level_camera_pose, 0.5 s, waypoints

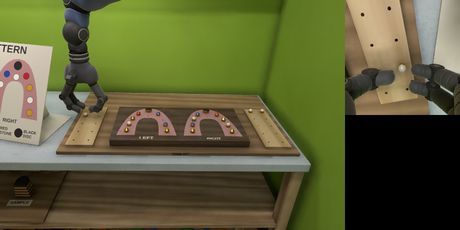R -285 443 850, 0 100 0, -97 0 23, 23, tips 0 -24 159, 15 22 160, -15 22 160. Base. Camera 484, 2 47 88, 100 -4 0
R429611462500600500403500523023t500500500i500500500m500500500 B500500500

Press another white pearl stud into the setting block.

R429614462500600500403500523006t500507500i500490500m500490500
